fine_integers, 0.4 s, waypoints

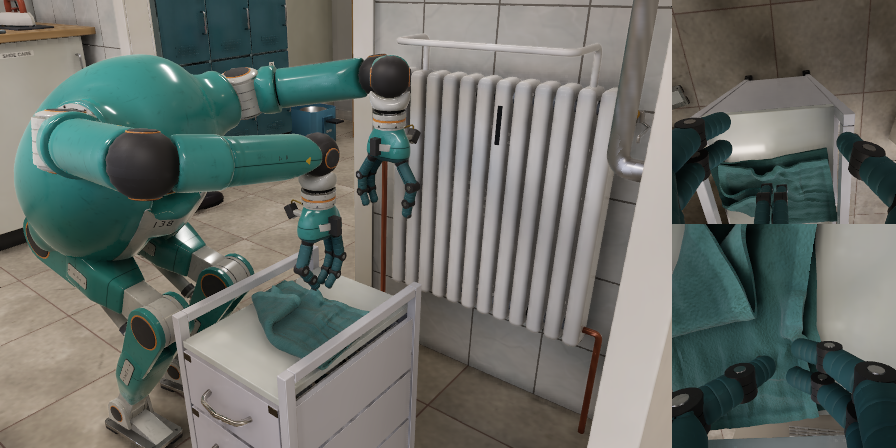R 539 -53 566, 0 -1 -100, 17 98 -1, 9, tips 0 -15 142, 12 14 147, -12 9 146. L 593 104 671, 0 0 -100, 95 -30 0, 79, tips 0 49 145, 12 -47 147, -12 -47 147. Camera 1043 -821 1076, -48 78 -40, 86 51 -2
53928,-5299,56586,-2734,-31278,160,898,0,-1489,14242,1152,1358,14734,-1151,879,14576,59348,10438,67118,-25351,-18544,42,7914,0,4885,14535,1152,-4738,14696,-1152,-4739,14696

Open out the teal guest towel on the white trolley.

52695,-4371,56200,-2729,-31274,162,3672,0,-2730,14435,1151,2556,14740,-1151,2539,14722,59352,10443,67116,-25351,-18546,43,7950,0,4918,14534,1151,-4777,14695,-1152,-4777,14695
